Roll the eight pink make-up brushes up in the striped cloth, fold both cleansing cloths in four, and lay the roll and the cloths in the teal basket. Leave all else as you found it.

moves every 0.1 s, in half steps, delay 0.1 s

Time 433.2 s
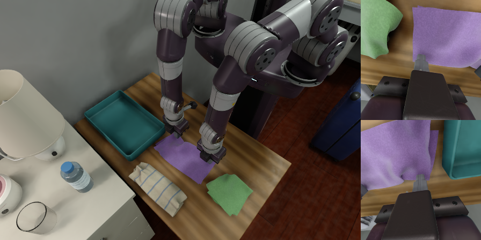C553 R494693374506600507426500568000e496568382 L526695345506600507426500567000e537570350

R498500504 L500502500
R496502507 L499502502
R496502509
R496500509 L502500501
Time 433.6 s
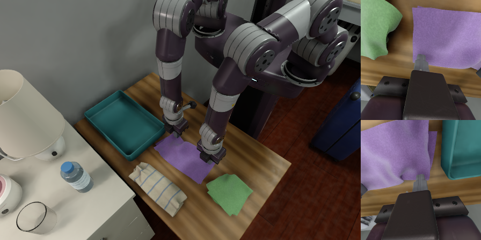C553 R493694375506600507426500568000e495568382 L526696345506600507426500567000e537570350

R495498506 L502502501
R495500506
R496500509 L501502503
R496500509
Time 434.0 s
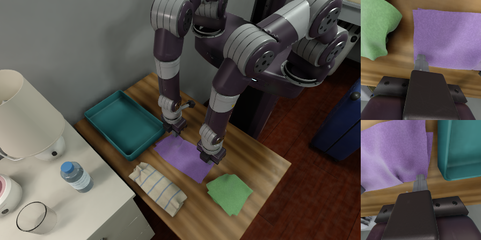C553 R492694377506600507426500568000e494568383 L526696345506600506426500567000e537571350

R496500509 L502502501
R496502509
R496502509
R496502507
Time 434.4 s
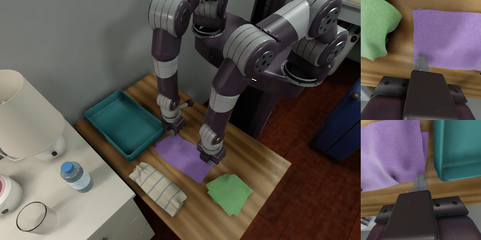C553 R490694378506600507426500568000e492569384 L526696345506600506426500567000e537571350

R496502507
R496502507
R497502505
hold
